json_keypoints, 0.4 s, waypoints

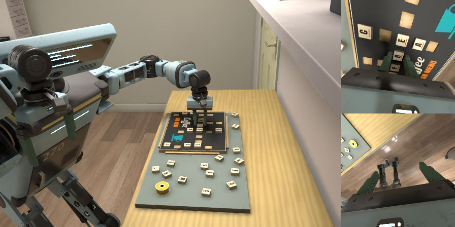R 367 -227 1136, 0 0 -100, 0 -100 0, 110. L 426 497 853, -2 -1 -100, -94 -34 2, 33. Base. Camera 929 -628 1505, -45 78 -44, 88 47 -7
{"right": {"points": [367.4, -227.1, 1255.6, 367.5, -162.1, 1135.6, 367.4, -292.1, 1135.6]}, "left": {"points": [428.3, 498.0, 973.0, 401.2, 488.1, 853.5, 450.8, 506.0, 852.4]}, "base": [0.0, 0.0, 0.000]}

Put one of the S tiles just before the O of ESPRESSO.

{"right": {"points": [367.3, -227.3, 1255.6, 367.4, -162.2, 1135.7, 367.3, -292.2, 1135.6]}, "left": {"points": [494.9, 374.6, 996.1, 467.5, 364.4, 876.4, 520.8, 380.6, 875.8]}, "base": [0.0, -0.2, 0.000]}
